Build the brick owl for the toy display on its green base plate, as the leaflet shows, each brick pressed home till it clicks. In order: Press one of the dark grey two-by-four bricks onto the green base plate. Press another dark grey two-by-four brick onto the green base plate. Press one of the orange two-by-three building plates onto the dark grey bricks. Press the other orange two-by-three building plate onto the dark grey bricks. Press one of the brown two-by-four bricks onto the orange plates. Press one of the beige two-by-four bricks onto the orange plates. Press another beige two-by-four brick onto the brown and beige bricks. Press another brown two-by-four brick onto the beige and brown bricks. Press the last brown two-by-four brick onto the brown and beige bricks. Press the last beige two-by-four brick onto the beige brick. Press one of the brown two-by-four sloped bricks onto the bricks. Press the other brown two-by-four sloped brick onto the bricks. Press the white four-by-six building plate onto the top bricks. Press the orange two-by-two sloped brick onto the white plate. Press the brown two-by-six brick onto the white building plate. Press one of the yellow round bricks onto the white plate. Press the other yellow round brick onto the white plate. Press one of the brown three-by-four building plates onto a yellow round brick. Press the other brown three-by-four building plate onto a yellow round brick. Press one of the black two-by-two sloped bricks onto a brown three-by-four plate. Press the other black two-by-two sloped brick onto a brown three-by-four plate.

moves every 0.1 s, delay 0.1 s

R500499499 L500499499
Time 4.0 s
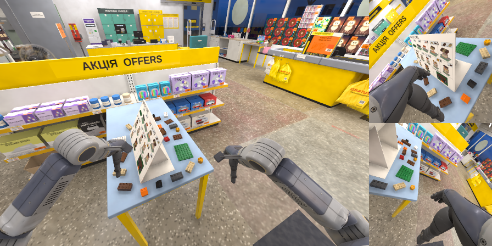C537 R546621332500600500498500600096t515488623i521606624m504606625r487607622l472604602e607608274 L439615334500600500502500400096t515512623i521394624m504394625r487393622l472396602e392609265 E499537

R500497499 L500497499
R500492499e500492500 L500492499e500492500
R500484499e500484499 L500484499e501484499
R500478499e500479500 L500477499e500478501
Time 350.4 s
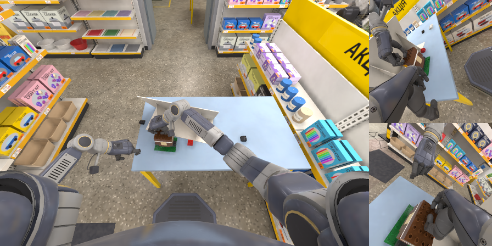C556 R467661338499600500400499506005t517532605i518562606m507543574r490540566l479539560e551620290 L431670309500600500406500465034t515487610i515420610m506457574r490460566l479461559e389604231 E500556

R504518498499499497500
R503513498t502495505i498506507
R502508498499500498500t502494505
R502503498500500499500
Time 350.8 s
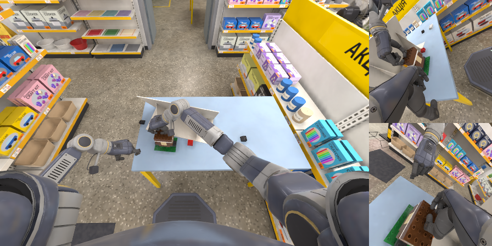C556 R467660338500600500400500506005t518532607i518561608m507543574r490540566l479539560e551620290 L431670308500600499406500465034t515487610i515420610m506457574r490460566l479461559e390604230 E500556

R502502496i498507505
R502503493t500496502i498507504
R503504489e505503495
R503504486i499505502e506504494
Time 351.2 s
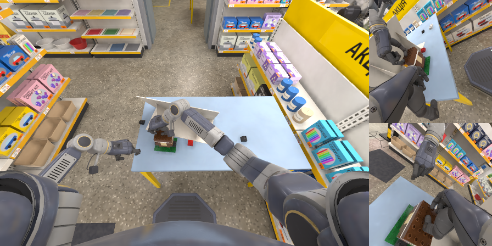C556 R467660335499600500400499506011t519528610i517566611m507543574r490540566l479539560e552620288 L431670308500600499406500465034t515487610i515420610m506457574r490460566l479461559e390604229 E500556

R502505484t499498500i499503501
R503504485t499499499i500501500
R503504486t499501498i500500499
R503504486t500502498i500499499
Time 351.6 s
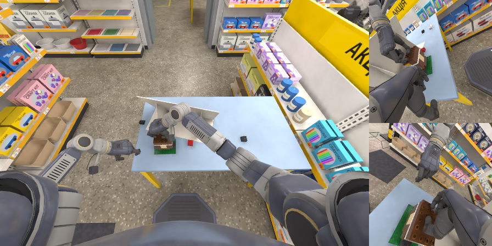C556 R468660330500600500400500506013t517528608i517568611m507543574r490540566l479539560e554623285 L431670308500600499406500465034t515487610i515420610m506457574r490460566l479461559e390604229 E500556

R503503487t500503498i500498499
R503503489i500497499
R502502493
Ri500497499
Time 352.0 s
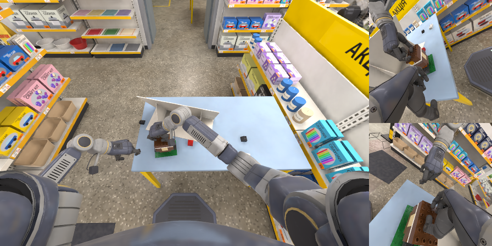C556 R468660327500600500400500506009t517530607i517566609m507543574r490540566l479539560e555624282 L431670308500600499406500465034t515487610i515420610m506457574r490460566l479461559e390604229 E500556

Ri500497499
hold
Ri500498499
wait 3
Rt500496501i500502500
hold
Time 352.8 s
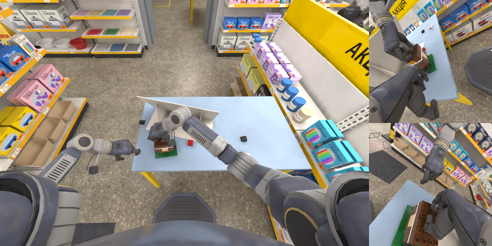C556 R469661326500600500400500506007t517531606i518563608m507543574r490540566l479539560e555624282 L431670308500600499406500465034t515487610i515420610m506457574r490460566l479461559e390604229 E500556

R501500499t500495501i500503499
hold
R501499499t500497501i499502500
R501497499
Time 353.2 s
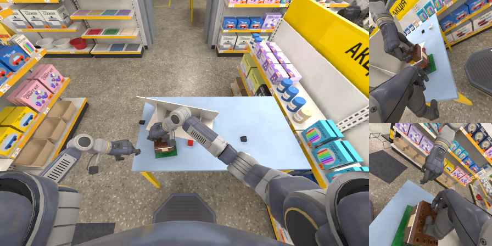C556 R469661326500600500400500505012t517527606i518566607m507543574r490540566l479539560e555624282 L431670308500600499406500465034t515487610i515420610m506457574r490460566l479461559e390604229 E500556

R501495499t500502499i500498500r500500499l500500499
R501493499t501506498i501495499m500500497r500500497l500500498
R501493499t500502500i500500501m500501500r500501500l500501500
Rr500500501l500500501
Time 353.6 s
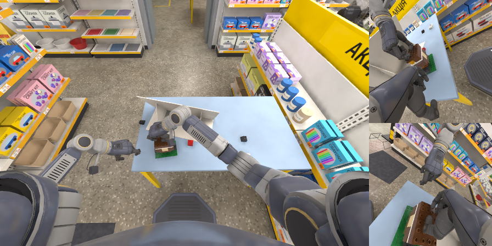C556 R469659326500600500400500505009t518530605i518563607m507543572r490540564l478539558e555624282 L431670308500600499406500465034t515487610i515420610m506457574r490460566l479461559e390604229 E500556

hold
Ri500501500
hold
R501495499
R501486499
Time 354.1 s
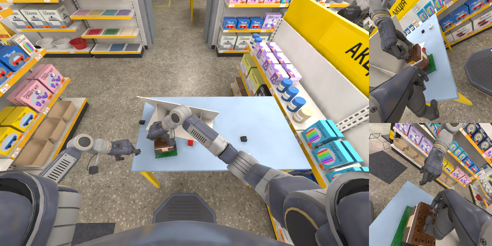C556 R469658326500600500400500505012t517528607i518566608m507544574r490540566l478539560e555624283 L431670308500600499406500465034t515487610i515420610m506457574r490460566l479461559e390604229 E500556

R501479500
R501478499
R501482499
R501491499
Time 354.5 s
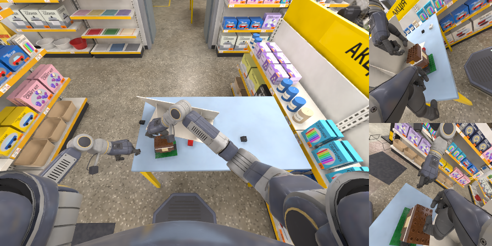C556 R469650326500600500400500506012t517528607i518566608m507544574r490540566l478539560e554622286 L431670308500600499406500465034t515487610i515420610m506457574r490460566l479461559e390604229 E500556

hold
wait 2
Rt500498503i499502504m499499503
Rt501490511i500513513m499502518
Rt502475517i502528517m498522541
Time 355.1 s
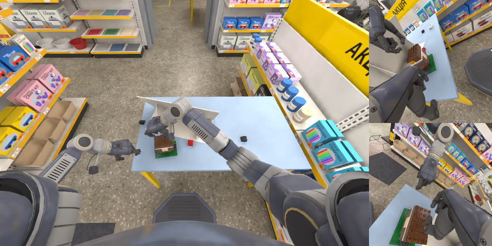C556 R469648326500600500400500505013t517527608i517568611m506543576r490540566l478539560e554622286 L431670308500600499406500465034t515487610i515420610m506457574r490460566l479461559e390604229 E500556

R501499499t498466513i506534511m499545546
Rt499473506i506525503m501554531
Rt498483500i505511499
Rt498493499i502503499m501520500
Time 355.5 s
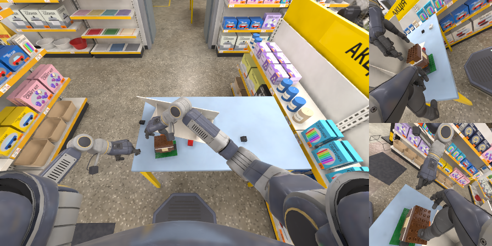C556 R469648326500600500400500505090t517493624i522605625m505591626r490540566l478539560e554622286 L431670308500600499406500465034t515487610i515420610m506457574r490460566l479461559e390604229 E500556

Rm500510499
hold
R502498499500501500500t500503501i500493501m500494500 L501498499
R511493500500503500500t500511501i500485501m500487500 L501489499
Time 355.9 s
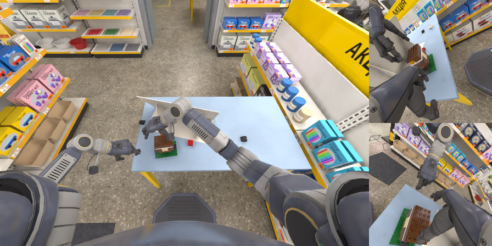C556 R469648326500600500400500505096t515488623i524606624m506605625r490540566l478539560e554622286 L431670308500600499406500465034t515487610i515420610m506457574r490460566l479461559e390604229 E500556

R522487501500506500500i500486501m500487500 L500479499
R532480502500510501500t500512500i500488500m500488500 L501472499
R539475503500512500500t500511500i500488500m500488500 L501468499
R543472503500513500500t500512500i500489500m500488500 L501471499499500500500
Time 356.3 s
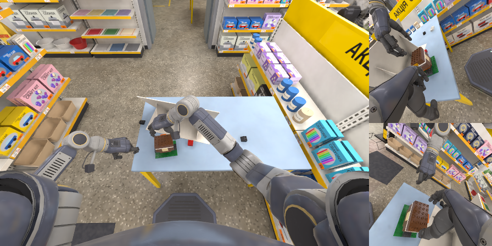C556 R479642327499600500402499517072t515502624i524588626m506589625r490540566l478539560e560625281 L431660308500600500406500465034t515487610i515420610m506457574r490460566l479461559e387600228 E500556

R545472504500513500500t500513500i500496500m500495500 L501478499
R545471504500513500500t500504500i500496500m500495500 L501488499
R546471504499514499500t500503500e515497500
R546471504499514499500t500499500i500499500m501500500
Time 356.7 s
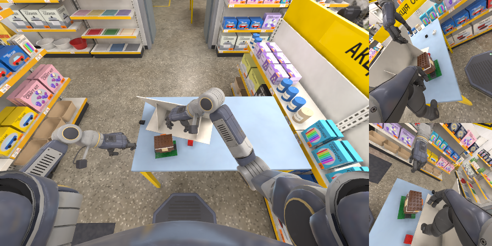C556 R499629330499600500407499537051t515513624i524580626m506579625r490540566l478539560e566625278 L431653308500600499406500465034t515487610i515420610m506457574r490460566l479461559e386598229 E500556

R546471504500514499500t500506500i500498500m500498500r500500499l501500499
R546471504500514500500t500503500i500499500m500499500r499500500l501500500
R545471504500513500500t500504500i500497500m500497500r500500499
R543472504500512499500t500499500i500500499m501500500r500500501
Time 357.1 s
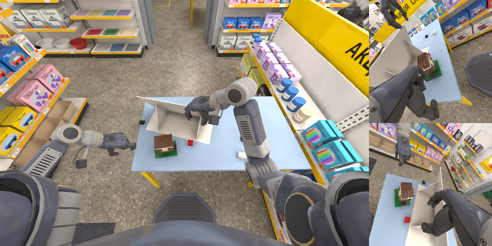C556 R519616332499600500417499556046t515516625i524578626m506577625r490540566l479539559e572623280 L431653308500600499406500465034t515487610i515420610m506457574r490460566l479461559e386598229 E500556

R539474503500512499500t500499500i500501500m500501500e520487511
R531480502499510500500t500499500i500501500e524486508
R523486501499507500500e522488505
R513492501e512493503
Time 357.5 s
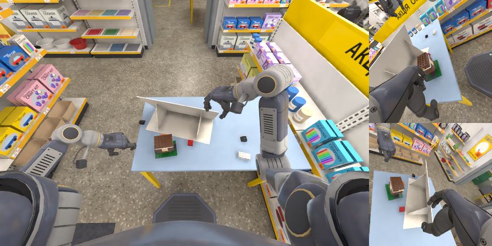C556 R534606334500600500428500569047t515516625i524578625m506578625r490540566l479539560e581618283 L431653308500600499406500465034t515487610i515420610m506457574r490460566l479461559e386598229 E500556

Re504497501
hold
hold
hold
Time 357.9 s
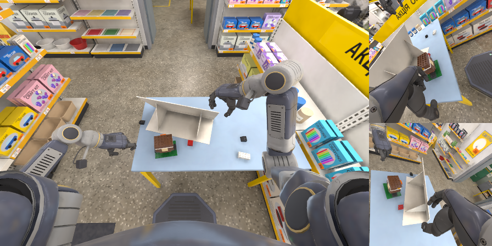C556 R536605334500600500429500570047t515516625i524578625m506578625r490540566l479539560e582617283 L431653308500600499406500465034t515487610i515420610m506457574r490460566l479461559e386598229 E500556

hold
B501497502
B505488507
B512476515
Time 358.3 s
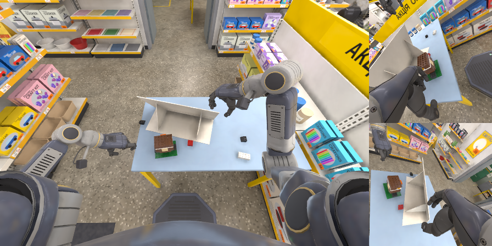C556 R536605334500600500429500570047t515516625i524578625m506578625r490540566l479539560e583617284 L432653308501600499406500465034t515487610i515420610m506457574r490460566l479461559e387598230 E500556

B518464522
B522455528
R505501501 B525449531
B526447533
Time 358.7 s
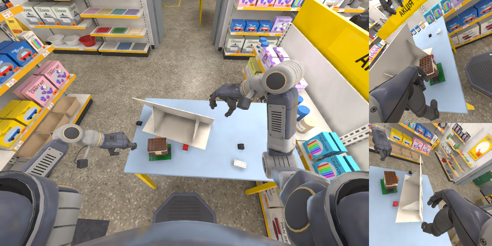C556 R536606334500600500429500570047t515516625i524578625m506578625r490540566l479539560e582617283 L432653308500600499406499466034t515487610i515420610m506457574r490460566l479461559e386598229 E500556

B526447533
B524451531
B521458527
B516467521
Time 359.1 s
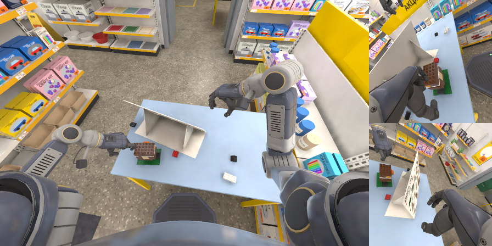C556 R535606334500600500429500570047t515516625i524578625m506578625r490540566l479539560e580617283 L431653308500600499406499465034t515487610i515420610m506457574r490460566l479461559e384598228 E500556

B511478514
B505490507
hold
hold
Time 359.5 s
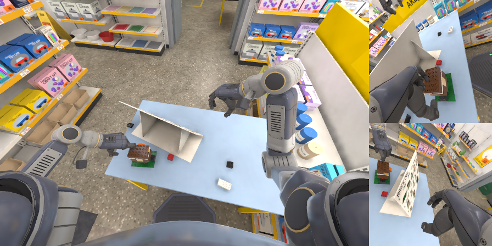C556 R535605333500600500429500570047t515516625i524578625m506578625r490540566l479539560e580617283 L430653307500600499406499465034t515487610i515420610m506457574r490460566l479461559e385598228 E500556

hold
hold
hold
hold
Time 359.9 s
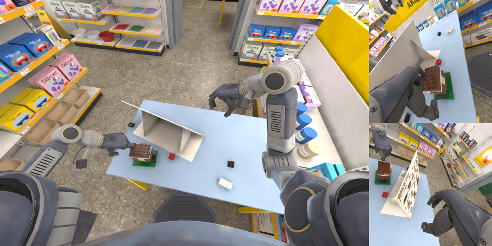C556 R536605334500600500429500570047t515516625i524578625m506578625r490540566l479539560e582617284 L431653308500600499406500465034t515487610i515420610m506457574r490460566l479461559e386598229 E500556

hold
hold
R504509494500492500500e509502490
R509520491500483500500e519504479
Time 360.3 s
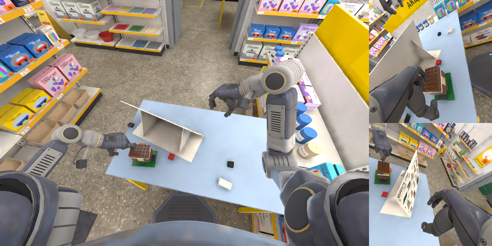C556 R536606334500600500427500569047t515516625i524578625m506578625r490540566l479539560e582617283 L431653308500600499406500465034t515487610i515420610m506457574r490460566l479461559e386598229 E500556

R513528488500475500500e523504473
R516534484500470500500e518505472
R517537483500467501500e514505473
R516538483500466500500e518498478
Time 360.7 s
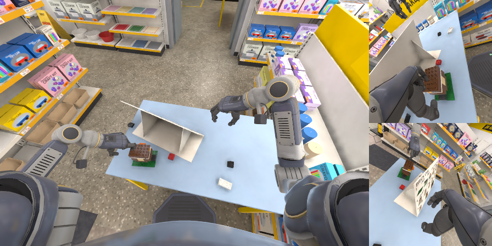C556 R543622327500600500404500529047t515516625i524578625m506578625r490540566l479539560e591620270 L431653308500600499406500465034t515487610i515420610m506457574r490460566l479461559e385598229 E500556

R517539482500466500500e524491483
R517539482500465500500e526485488
R517539483500465500500e526480495
R518539483500465500500e522480500
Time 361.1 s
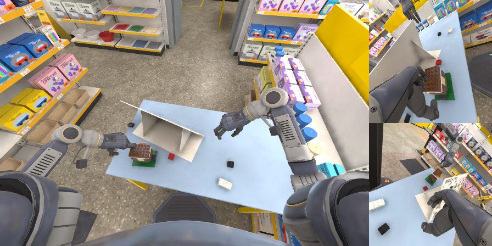C556 R549637321500600500402500483047t515516625i524578625m506578625r490540566l479539560e599616265 L431653308500600499406500465034t515487610i515420610m506457574r490460566l479461559e386598229 E500556

R518539483501466500500e518481504
R517539483501466500500e512484507
R516539482500465500500e510484512
R516539482500465500500e506487513
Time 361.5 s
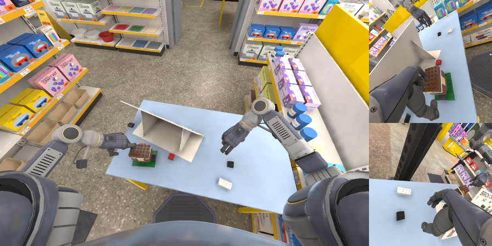C556 R558657312500600500428500430047t515516625i524578625m506578625r490540566l479539560e608606267 L431653308500600499406500465034t515487610i515420610m506457574r490460566l479461559e385598229 E500556

R516537484500467500500e500494511
R515534485500469500500e497498509
R512527487500475500500
R508520490500482500500
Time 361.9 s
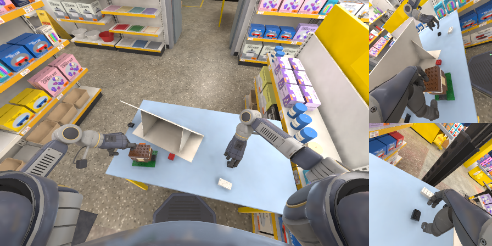C556 R564672306500600499467499406047t515516625i524578625m506578625r490540566l479539560e608605270 L431653308500600499406500465034t515487610i515420610m506457574r490460566l479461559e385598229 E500556

R504511495500490500500
hold
R500499499
hold
hold
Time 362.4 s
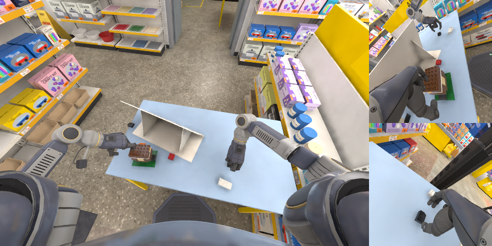C556 R565675305500600499475499403047t515516625i524578625m506578625r490540566l479539560e607605271 L431653308500600499406500465034t515487610i515420610m506457574r490460566l479461559e385598229 E500556

hold
hold
R499500499
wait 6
R501508500501499500500
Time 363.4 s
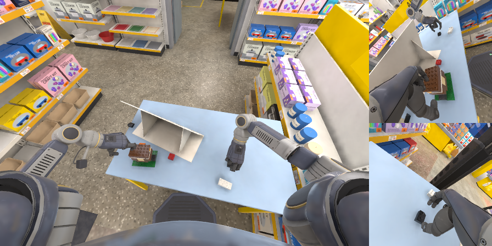C556 R565675305500600499475499403047t515516625i524578625m506578625r490540566l479539560e607605271 L431653308500600499406500465034t515487610i515420610m506457574r490460566l479461559e385598229 E500556

R502516501
R501519501
R501518500
R501515499500499500500
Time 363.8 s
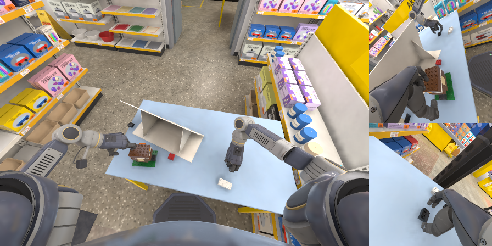C556 R565682305500600500476500403047t515516625i524578625m506578625r490540566l479539560e606607272 L431653308500600499406500465034t515487610i515420610m506457574r490460566l479461559e385598229 E500556

R500511499t500505500i500496500m500496500
R500505499i500495500m500495500
Rt500505500i500495500
Rt500505500i500495500m500495500
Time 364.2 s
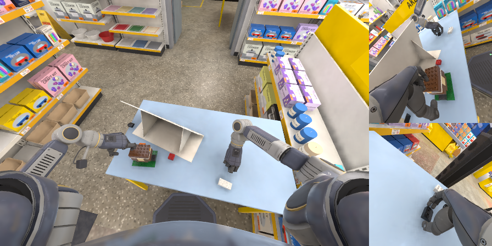C556 R565686305500600500477500403038t515520625i524573625m506573625r490540566l479539560e604608272 L431653308500600499406500465034t515487610i515420610m506457574r490460566l479461559e386598229 E500556

Rt500504500i500495500m500495500
Rt500504500i500495500m500495500
Rt500505500i500495500m500495500
Rt499500500i500495500m500495500
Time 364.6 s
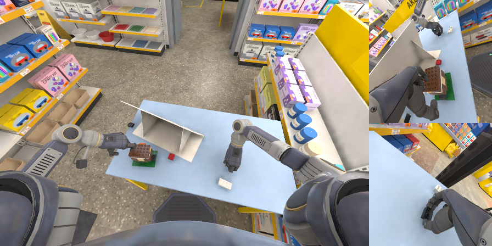C556 R565686305500600500477500403030t515524625i524568625m506569625r490540566l479539560e604608272 L431653308500600499406500465034t515487610i515420610m506457574r490460566l479461559e385598229 E500556

Rt500504499i500498500m500499500r500500499
R500498500t501511497i499496498m500497498r500500498l500501498
R500486500t502519495i499495498m500495497r500500497l500500497
R499472500500501500500t502519495i499492498m500493497r500500497l501500497e509490500
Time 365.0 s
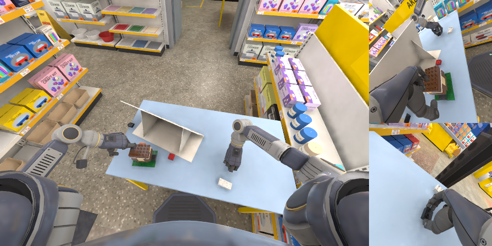C556 R565684305500600500477500403027t515525624i524567625m506568625r490540565l479539558e605608272 L431653308500600499406500465034t515487610i515420610m506457574r490460566l479461559e385598229 E500556

R492459501501504500500t501517496i499491498m500492498r500500497l501500497e510488500
R485450502500508500500r500500497e511483505
R481447503500512500500r500500497l500500498e513475511
R477446505500514500500m499492497r500500497l500500498e512472514
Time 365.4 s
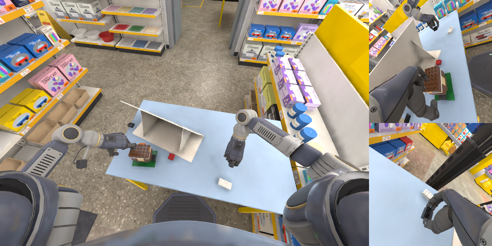C556 R560663307500600501466501406026t515526624i524567625m506568625r490540561l479539555e610599274 L431653308500600499406500465034t515487610i515420610m506457574r490460566l479461559e386598229 E500556

R475446505499515501500e507478513
R475446505500515501500r500501497l500501498e506477513
R476445504500515500500e506472515
R475446503500515501500e503476514
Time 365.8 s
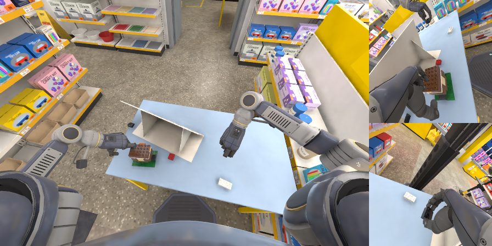C556 R549639309501600501446501416026t515526624i524567625m506567625r490541558l479540553e613588280 L431653308500600499406500465034t515487610i515420610m506457574r490460566l479461559e385598229 E500556

R469449501500518501500r500501499l500501499e500483512
R464455496500521501500e498488510
R456468487500526501500e496500505
R450481479500530501500r499501499l500501499e494509503
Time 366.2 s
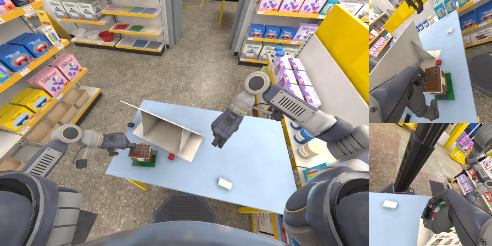C556 R533620307501600501422501438026t515526624i524567625m506567625r490541557l478541552e613583284 L431653308500600499406500465034t515487610i515420610m506457574r490460566l479461559e386598229 E500556

R446491480500533501500e490508508
R444498487500534501500e485502517
R443500500500534501500
R444500514500534501500
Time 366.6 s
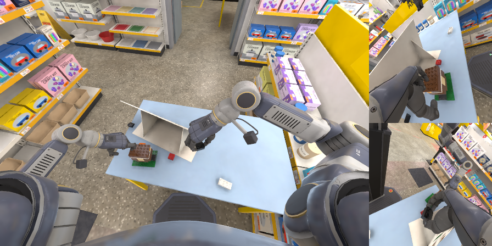C556 R509618302502600500401502483025t515526624i524567625m506566625r490542556l478542551e606584292 L431653308500600499406500465034t515487610i515420610m506457574r490460566l479461559e385598229 E500556

R445500524500533501500t502517496i499489497m500493498r500501499
R447500529501532501500
R449499531501531501500
R449499531501530501500e446491530
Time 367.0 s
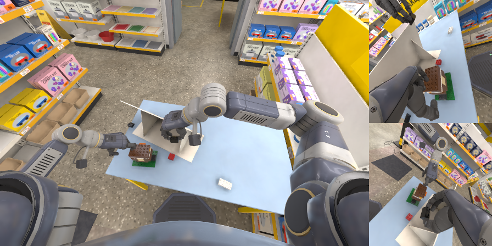C556 R486618313501600499405502531025t515527624i524567625m506566625r490543556l478542551e587581308 L431653308500600499406500465034t515487610i515420610m506457574r490460566l479461559e386598229 E500556

R451500530502530501500
R455500528502528501500
R463500523501523500500t505513496
R474500517501517500500
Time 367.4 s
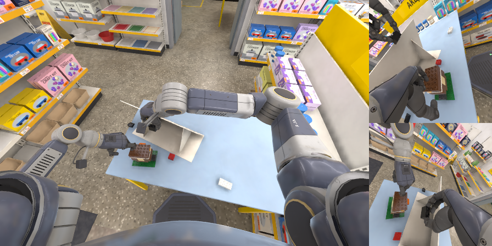C556 R466618325501600499425501566020t513529624i525569626m506559623r490543556l478542551e564578316 L431653308500600499406500465034t515487610i515420610m506457574r490460566l479461559e386598229 E500556

R488499509501509500500
R498499502
hold
hold
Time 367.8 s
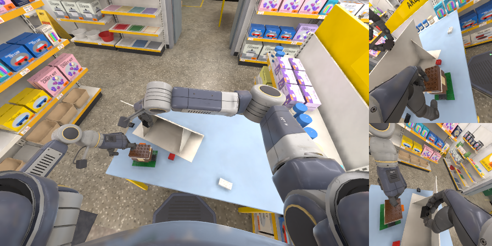C556 R462617328501600499431501572020t515529624i525569626m506559623r490543556l478542551e559577316 L431653308500600499406500465034t515487610i515420610m506457574r490460566l479461559e386598229 E500556

hold
Ri497487497
B499502498
R501500499 B497507493
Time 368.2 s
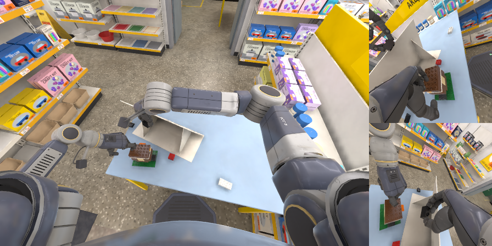C556 R462618328501600499431501572020t515529624i524569626m506559623r490543556l478542551e559577316 L431653308500600499406500465034t515487610i515420610m506457574r490460566l479461559e386598229 E500556

B494514485
B490522476
B487529468
B484536462
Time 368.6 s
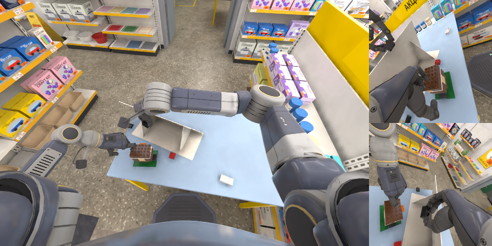C556 R462618327500600499430501572020t516529624i523569626m506559623r490543556l478542551e558577316 L431653308500600499406499465034t515487610i515420610m506457574r490460566l479461559e385598228 E500556

B482542456
B480548450
B479552444
B478556440
